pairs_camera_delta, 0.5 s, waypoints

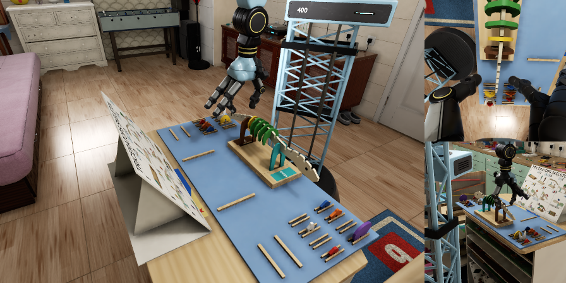R 110 -129 914, -1 83 55, -89 25 -39, 56, tips 0 -41 176, 30 125 157, 0 39 178, -30 125 157. Base. Camera 1348, -1 -83 -56

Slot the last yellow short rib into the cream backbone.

position x=-51 y=-26 z=+125 rotation rx=+0.3 ry=+1.5 rz=+0.2 grip=+1 thumb thumb_x=+0 thumb_y=-1 thumb_z=+0 index index_x=+0 index_y=+0 index_z=+0 middle middle_x=+0 middle_y=+0 middle_z=+0 ring ring_x=+0 ring_y=+0 ring_z=+0 | base forward=+0 left=+0 turn_left=+0.0
